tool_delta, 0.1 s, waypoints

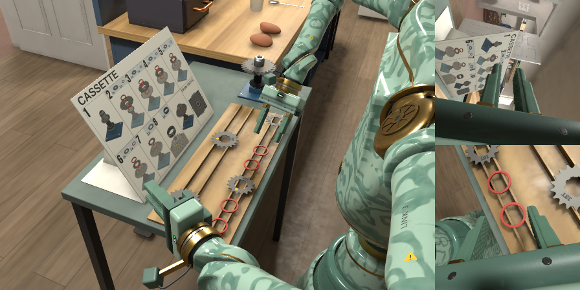R 143 661 835, -38 79 -49, -78 1 63, 53. L -107 506 470, -62 1 79, 0 -100 1, 17. Base. Camera 734, 1 64 77, 100 -1 0

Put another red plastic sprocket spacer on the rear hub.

R496505522500500500500 L500500500 B500500500
